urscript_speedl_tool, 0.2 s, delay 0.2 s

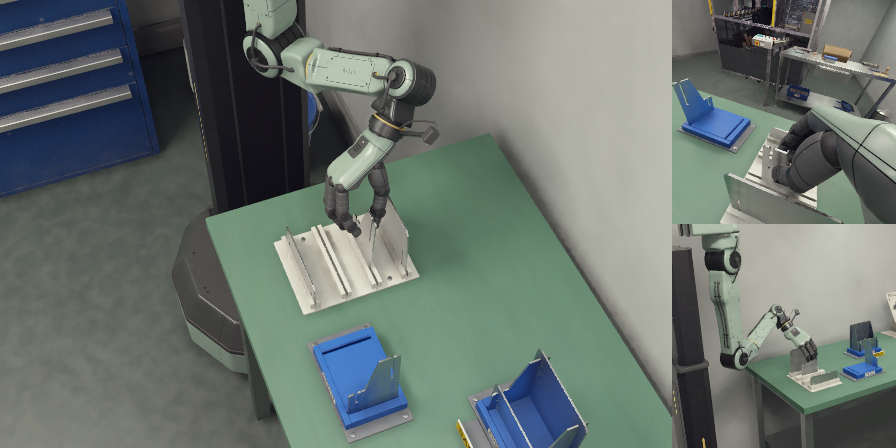R 61 1322 942, 15 91 -39, -93 0 -36, 16, tips 20 40 148, 27 76 150, 5 75 150, -16 75 145. Camera 1442, 1 82 58, 100 -1 0

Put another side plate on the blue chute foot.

speedl(in_tool([-0.001, -0.002, 0.005, 0.00, 0.00, 0.00]), a=5)
rq_move(242)
set_thumb([0.001, 0.009, 0.001])
set_index([0.000, -0.010, 0.000])
set_middle([0.000, -0.014, 0.000])
set_ring([0.000, -0.009, 0.000])
